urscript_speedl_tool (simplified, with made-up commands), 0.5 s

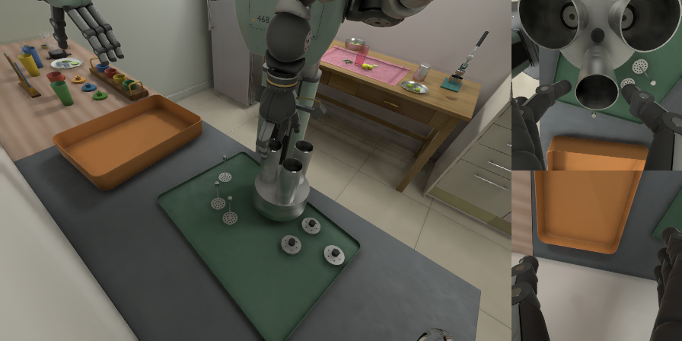R -385 223 598, 0 100 0, 93 0 -36, 126, tips 0 -75 145, 23 74 147, 0 74 147, -23 74 147. L 68 355 442, 2 100 0, -52 0 -86, 55, tips 0 37 145, 23 -90 139, 0 -35 146, -23 -84 142. Base. Camera 560, 5 71 70, 100 -7 0

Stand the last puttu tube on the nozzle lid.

right: speedl(in_tool([0.000, 0.001, 0.000, 0.00, 0.00, 0.00]), a=5)
right: rq_move(0)
right: set_thumb([0.000, 0.000, 0.000])
right: set_index([0.000, 0.000, 0.000])
right: set_middle([0.000, 0.000, 0.000])
right: set_ring([0.000, 0.000, 0.000])
left: speedl(in_tool([-0.043, -0.001, -0.045, 0.02, 0.00, 0.00]), a=5)
left: rq_move(128)
left: set_thumb([0.000, 0.000, 0.000])
left: set_index([0.000, -0.015, -0.011])
left: set_middle([0.000, 0.000, 0.000])
left: set_ring([0.000, -0.019, -0.014])
set_base([0.000, 0.000, 0.000])
